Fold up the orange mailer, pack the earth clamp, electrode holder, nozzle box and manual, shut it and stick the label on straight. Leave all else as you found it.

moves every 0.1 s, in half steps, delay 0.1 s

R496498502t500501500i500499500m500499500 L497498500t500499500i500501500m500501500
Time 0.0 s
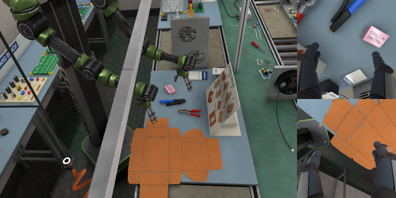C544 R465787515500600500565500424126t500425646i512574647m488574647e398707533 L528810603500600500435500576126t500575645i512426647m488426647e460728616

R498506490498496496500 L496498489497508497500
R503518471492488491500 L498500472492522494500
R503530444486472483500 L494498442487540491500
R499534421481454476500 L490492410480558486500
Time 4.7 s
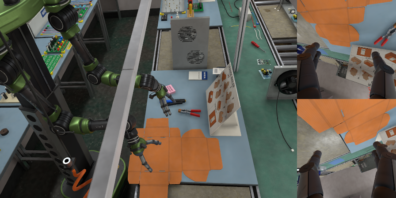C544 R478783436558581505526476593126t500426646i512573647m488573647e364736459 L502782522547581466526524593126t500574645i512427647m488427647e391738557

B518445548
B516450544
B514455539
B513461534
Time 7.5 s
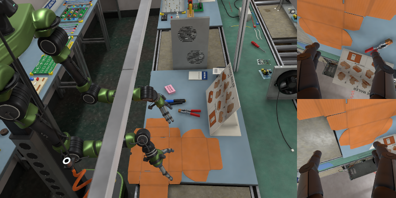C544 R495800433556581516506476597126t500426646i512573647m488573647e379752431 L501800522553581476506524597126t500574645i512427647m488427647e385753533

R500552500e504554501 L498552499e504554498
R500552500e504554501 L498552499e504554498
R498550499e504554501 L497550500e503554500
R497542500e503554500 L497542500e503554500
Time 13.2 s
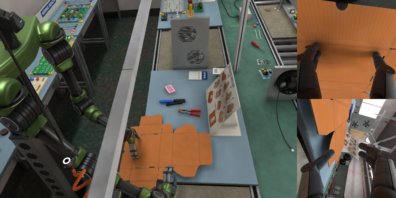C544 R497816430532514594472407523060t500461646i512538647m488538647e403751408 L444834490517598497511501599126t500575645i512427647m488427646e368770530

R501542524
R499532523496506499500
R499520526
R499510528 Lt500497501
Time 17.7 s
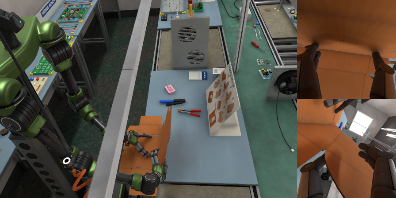C544 R478805455509507599444418511059t500461645i512538647m488538647e382764420 L463832490577563488510506599126t500575645i512426646m488427647e359771537

R409510514488502443500
R410522516487510441500 Lt500495502i500504502
R415534520484518442500t500503500
R421544519483526443500 Li500505502
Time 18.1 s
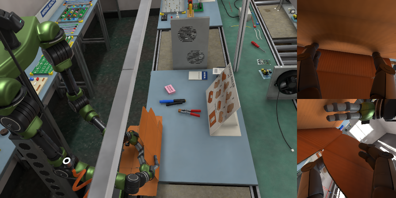C544 R464808457516511598421442519057t500464645i512538647m488538647e360770425 L463832490577563488511506599126t500575645i512425646m488427647e359771537

R433548519483528452500t500501500
R447546516486526461500 Lt500495503
R468534510491520477500t500500501 Lt500494503
R485518505495510490500t500499501 Li500505502
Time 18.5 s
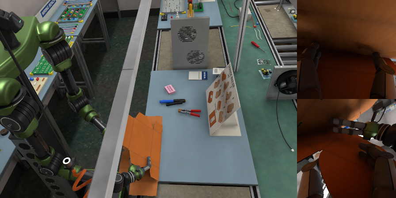C544 R455814459532513594413464534057t500464645i512538647m488538647e343771429 L463832490577563488511506599126t500575645i512426646m488427647e359771537

R504500501500500506500t500499500 Li500506502
R521484497506490518500t500498500
R545468491511478536500 Lt500493503
R565456485515472550500t500498500
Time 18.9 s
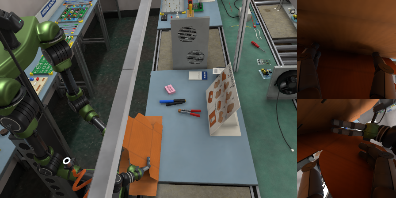C544 R456813459529512595414460532058t500463646i512538647m488538647e344771428 L463832490577563488511506599126t500575645i512426646m488427647e359771537

R588456480519472564500t500498500
R605462479520480572500 Li500507502
R616478481518488578500 Lt500493502
R622494483516496577500 Lt500492502i500508502
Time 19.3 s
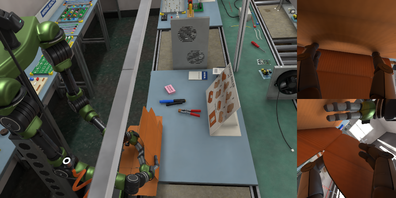C544 R470806456512508599430430514060t500461646i512538647m488538647e366769423 L463832490577563488511505599126t500575646i512426646m488427647e359771537

R615512488514504567500
R600526488510506553500
R572528480506508536500 Li500509503
R545524465502506523500
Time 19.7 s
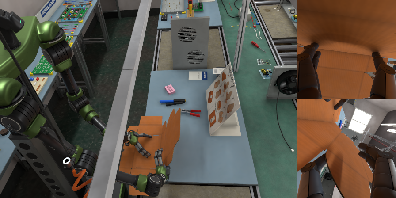C544 R488808453510503599459409507060t500461646i512538647m488538647e395758417 L463832490577563488510505599126t500575645i512425645m488427647e359771537

R518516439499506510500 Li500510504
R500508416 Lt500491504
R485504400497504500500
R475502397497504500500 Li500511504
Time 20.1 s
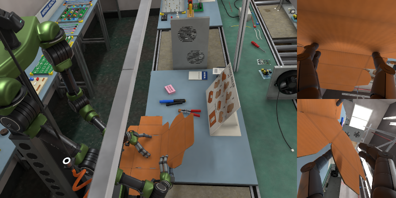C544 R491811443513504599465407508060t500461646i512538647m488538647e407749411 L463832490577563488511505599126t500575645i512425646m488427647e359771537

R473500409
R475500424497502500500 Li500511504
R483498452
Lt500490503i500512504
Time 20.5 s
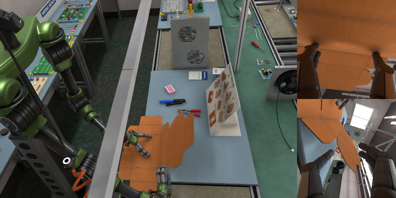C544 R487811428515505599465407510060t500461646i512538647m488538647e404748404 L463832490577563488511506599126t500575645i512426646m488427647e359771537

hold
R498500499 Lt500490504
Lt500489504
hold
Li500513505
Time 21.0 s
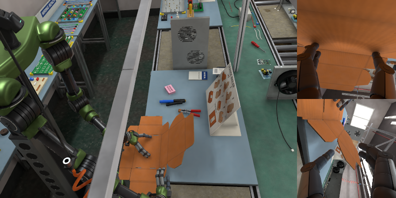C544 R487811426515505599465407510060t500461646i512538647m488538647e404748403 L463832490577563488511506599126t500575645i512426646m488427647e359771537

hold
R500500503 Lt500489504
R502500504
Li500514504
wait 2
R497488513500498500500 L500508503t500489502i500511502m500503500
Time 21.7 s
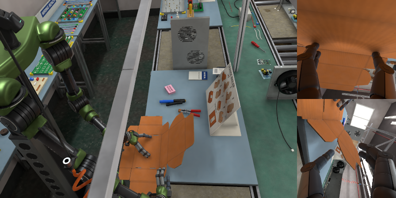C544 R487811427515505599465407510060t500461646i512538647m488538647e405748403 L463832490577563488511506599126t500575645i512426647m488427647e359771537

R489474525500496497500 L500500503t500486500i500514500m500511499
R468462549500494497500 L500492503i500512500
R446458572500494500500 L497486503t500488500i500512500m500510499
R421466593498498506500 L497482503499500504500t500488500i500512500m500511500
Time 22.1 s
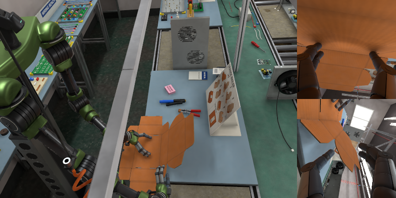C544 R485807431513506599465407510060t500461646i512538647m488538647e395756409 L463832490576564488511506599109t500563645i512437647m488437647e359771538

R401480604494502510500 L497482500501500508500t500488500i500512500m500513500
R387498608493504515500 L500486500503500518500t500488500i500512500m500513500
R382512607493506518500 L503490497505500525500t500488500i500512500m500512500
R381524606492508519500 L505494497506502534500t500488500i500512500m500512500
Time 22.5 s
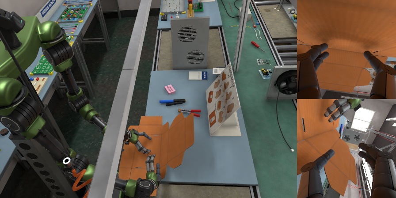C544 R470805447513510599470406514060t500461646i512538647m488538647e373768420 L463829490572569488510506599082t500550645i512450647m488451646e360771536

R381528603492510522500 L507496495506502539500t500495500i500504500m500504500
R379532599492510522500 L508494494506502545500t500483498i500513499m500514499
R376532594491512523500 L508494494508502546500t500499500i500501500m500501500
R372536585492516522500 L508494494507502548500t500488498i500510499m500510499
